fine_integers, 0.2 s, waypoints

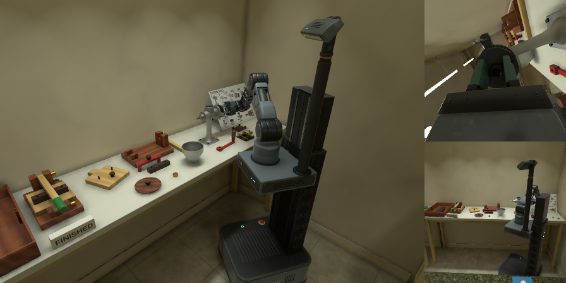R 172 -469 187, 98 15 -9, -13 22 -97, 31. Base. Camera 674 1051 745, -25 -86 -44, -96 28 2
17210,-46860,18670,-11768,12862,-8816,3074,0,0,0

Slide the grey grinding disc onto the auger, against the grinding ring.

18238,-46220,18757,-11732,12858,-8819,10,2,0,1
